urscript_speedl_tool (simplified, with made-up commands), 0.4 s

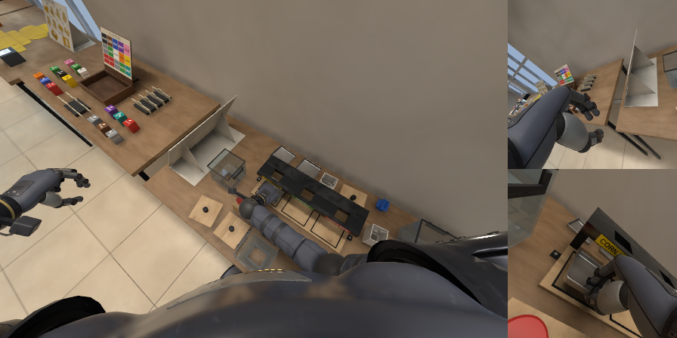R 57 798 344, 12 98 15, 59 -19 79, 0, tips 15 41 123, 23 52 125, 6 53 124, -10 43 56, -22 41 51. L -462 455 210, 0 97 26, -1 26 -97, 22, tips 15 -28 124, 24 -65 125, 7 -65 125, -10 -40 66, -22 -39 59. Base. Camera 1593, 0 85 52, 100 0 0

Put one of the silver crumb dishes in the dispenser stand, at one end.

right: speedl(in_tool([0.002, 0.001, 0.000, 0.00, 0.00, 0.00]), a=5)
right: rq_move(255)
right: set_thumb([0.000, 0.000, 0.000])
right: set_index([-0.001, -0.003, -0.002])
right: set_middle([0.000, 0.000, 0.000])
right: set_ring([0.000, 0.000, 0.000])
right: set_little([0.000, 0.000, 0.000])
left: speedl(in_tool([0.000, 0.000, 0.000, 0.00, 0.00, 0.00]), a=5)
left: rq_move(197)
left: set_thumb([0.000, 0.000, 0.000])
left: set_index([0.000, 0.000, 0.000])
left: set_middle([0.000, 0.000, 0.000])
left: set_ring([0.000, 0.000, 0.000])
left: set_little([0.000, 0.000, 0.000])
set_base([0.000, 0.000, 0.000])
